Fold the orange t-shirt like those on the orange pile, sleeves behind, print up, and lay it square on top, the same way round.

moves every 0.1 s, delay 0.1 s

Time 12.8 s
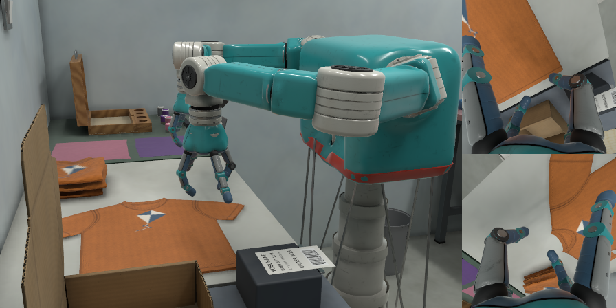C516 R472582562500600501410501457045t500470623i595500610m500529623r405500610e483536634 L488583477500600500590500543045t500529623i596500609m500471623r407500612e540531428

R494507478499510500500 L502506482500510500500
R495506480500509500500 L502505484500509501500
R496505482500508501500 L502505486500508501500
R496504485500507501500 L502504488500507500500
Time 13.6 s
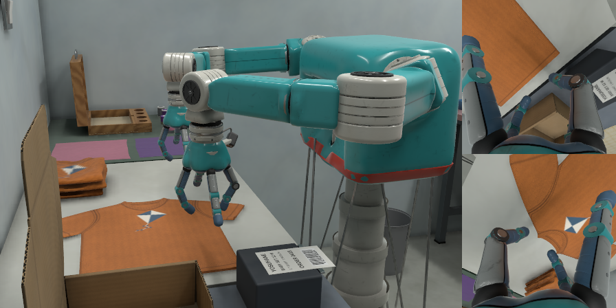C516 R468587549500600500403500476045t500470623i595500610m500529623r405500610e483539619 L488587467500600500597500525045t500529623i596500609m500471623r407500612e547532424

hold
hold
R501498501
R501497501 L502497501
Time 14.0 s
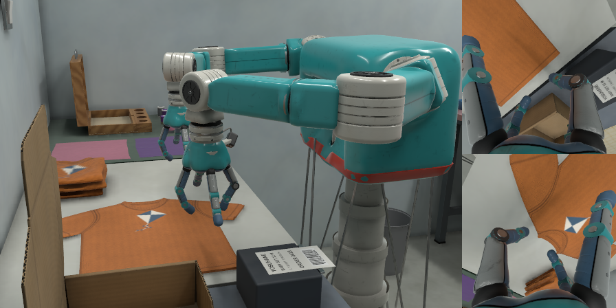C516 R468587549500600500403500476045t500470623i595500610m500529623r405500610e483539619 L488587467500600500597500525045t500529623i596500608m500471623r407500612e547532424

hold
R501498500 L501498500
hold
hold
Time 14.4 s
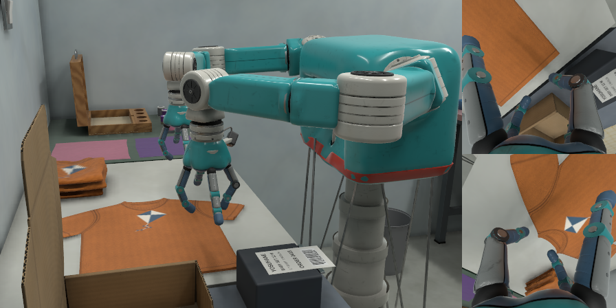C516 R468587549500600500403500476045t500470623i595500610m500529623r405500610e483539619 L488587467500600500597500525045t500529623i596500608m500471623r407500612e547532424

R501504500 L501504500
R501509501 L501509500
R500513501 L501513500
R499515501 L501516499
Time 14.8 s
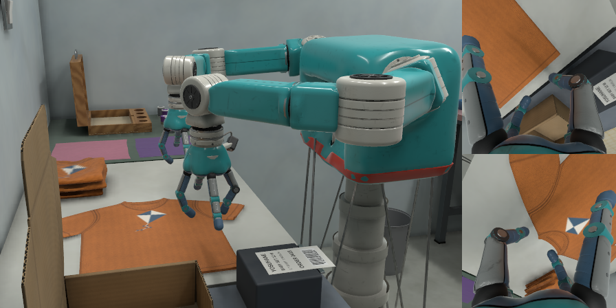C516 R468590549500600500403500476045t500470623i595500610m500529623r405500610e483540619 L488590467500600500597500525045t500529623i596500608m500471623r407500612e547533424

R500518501 L501518499
R500520501e501508502 L501519500
R500521501499500500500 L502521500
R500521501 L502521500
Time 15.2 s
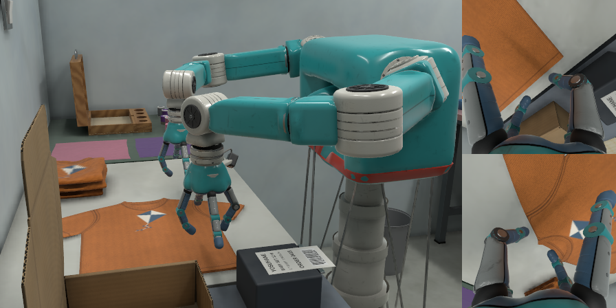C516 R467598550500600500403500476045t500470623i595500610m500529623r405500610e484544620 L488598467500600500597500525045t500529623i596500608m500471623r407500612e547537424

R500521501 L501521499
R499520501 L501520499
R499518501 L501519500
R499516501 L501516500
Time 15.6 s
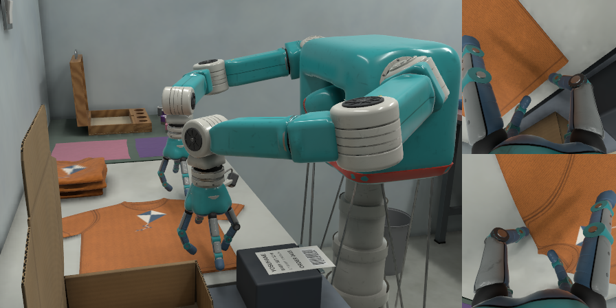C516 R466608550500600500403500476045t500470623i595500610m500529623r405500610e485549620 L489608467500600500597500525045t500529623i596500608m500471623r407500612e547542424

R500514501 L501514500
R500511501 L501511500
R501505500 L501505500
R501500500
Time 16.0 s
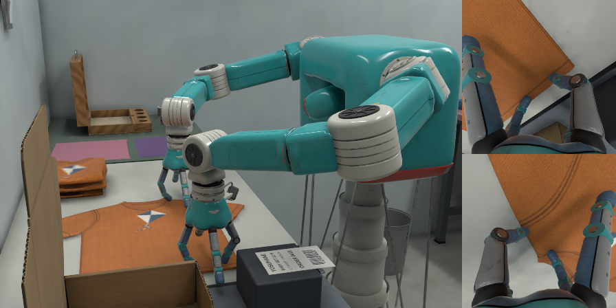C516 R466614551500600500403500476045t500470623i595500610m500529623r405500610e485553620 L489614467500600500597500525045t500529623i596500609m500471623r407500612e546545425

L501499500
hold
hold
R501500500 L501499500
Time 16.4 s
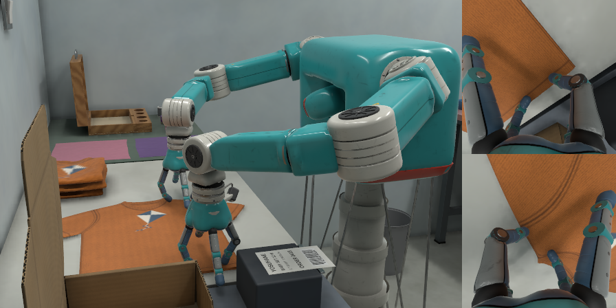C516 R466614551500600500403500476045t500470623i595500610m500529623r405500610e485553620 L489614467500600500597500525045t500529623i596500609m500471623r407500612e546545425

R501501500 L501501500
R501501500 L501502500
R500501500 L501501501
hold
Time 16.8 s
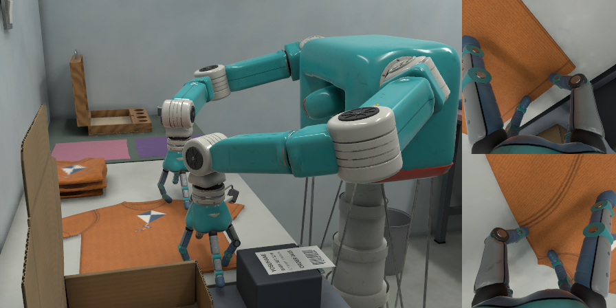C516 R466615550500600500403500476045t500470623i595500610m500529623r405500610e486553620 L489615467500600500597500525045t500529623i596500608m500471623r407500612e546546425

hold
L500499500
hold
R501499500 L501499500
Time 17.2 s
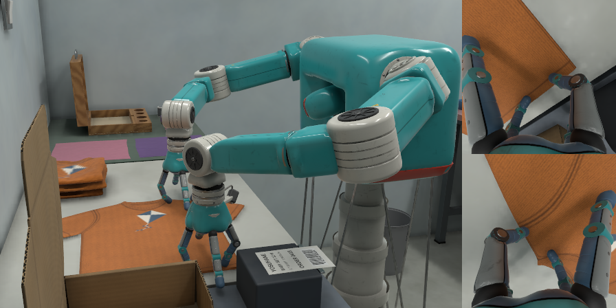C516 R466616550500600500403500476045t500470623i595500610m500529623r405500610e486554619 L489616467500600500597500525045t500529623i596500609m500471623r407500612e546546425

Lm500499500
R501500500 L501500500
R501501500 L501501500
L501501500e498498501
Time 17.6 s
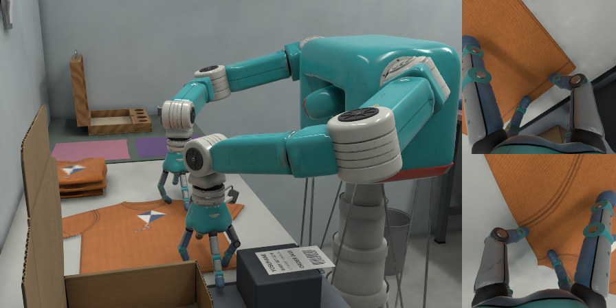C516 R466616550500600500403500476045t500470623i595500610m500529623r405500610e486554619 L489616467500600500597500525045t500529623i596500608m500471623r407500612e546546425

R501501501m500501500
hold
Lm500499501
hold
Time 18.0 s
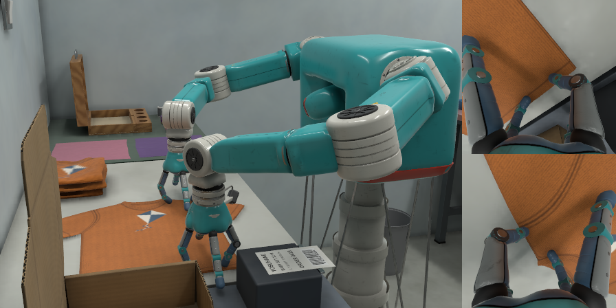C516 R466616550500600500403500476045t500471623i595500610m500529623r405500610e486554619 L489616467500600500597500525045t500529623i596500609m500471623r407500612e546545425

Rt500504500m500497500 Lt500497501m500503501
Rm500496500 Lt500496500m500504500
Rt500505500 Lt500495500m500505500
Rt500504500m500496500 Lt500495500m500505500
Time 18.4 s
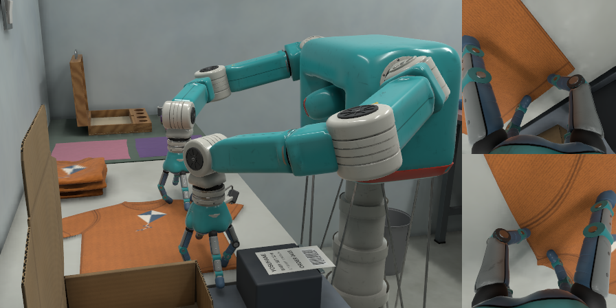C516 R466616550500600500403500476040t500474623i595500610m500527622r405500610e486554620 L489616467500600500597500525040t500526623i596500608m500473623r407500612e546545425

Rt500504500m500497501 Lt500495500m500505500
Rt500504500m500497501 Lt500496500m500505500
Rt500504500m500496500 Lt500495500m500505500
Rt500504500m500496500 Lt500496500m500505500
